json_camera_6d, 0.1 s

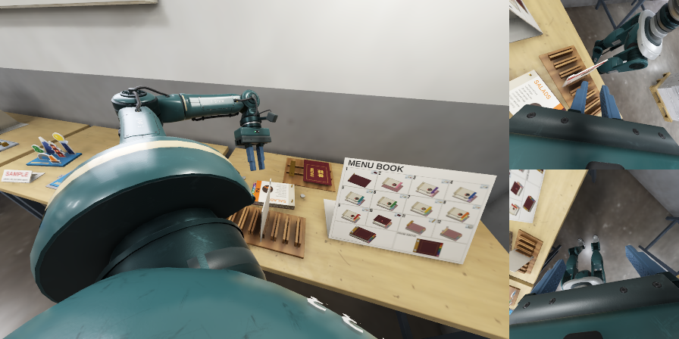R 390 150 46, 0 76 64, 52 55 -65, 110. L 9 -10 542, 15 99 -2, -81 11 -57, 23. Base. Head 59 40. Camera 602, 0 -76 -64
{"right": {"position": [0.390, 0.150, 0.046], "rotation": [0.855, -0.334, 0.396, 0.518, 0.551, -0.654], "gripper": 0.110}, "left": {"position": [0.009, -0.010, 0.542], "rotation": [0.562, -0.102, -0.821, -0.814, 0.108, -0.571], "gripper": 0.023}, "base": [0.000, 0.000, 0.000], "head": [1.026, 0.700]}

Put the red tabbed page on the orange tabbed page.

{"right": {"position": [0.389, 0.150, 0.046], "rotation": [0.855, -0.334, 0.396, 0.518, 0.551, -0.654], "gripper": 0.110}, "left": {"position": [0.022, -0.005, 0.520], "rotation": [0.288, 0.165, -0.944, -0.957, 0.093, -0.275], "gripper": 0.023}, "base": [0.000, 0.000, 0.000], "head": [1.024, 0.700]}
